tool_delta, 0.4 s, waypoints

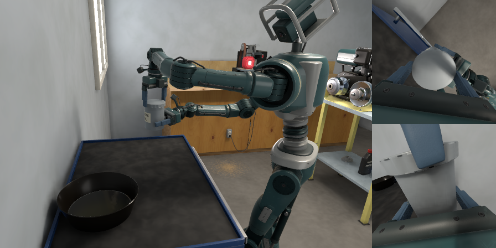R -143 410 1175, -84 12 -53, -54 -1 84, 89. L -134 320 1181, -4 100 4, 69 0 73, 98. Camera 483, 1 34 94, 100 -3 0

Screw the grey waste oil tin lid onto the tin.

R501500499500500499485 L500499500499499560486
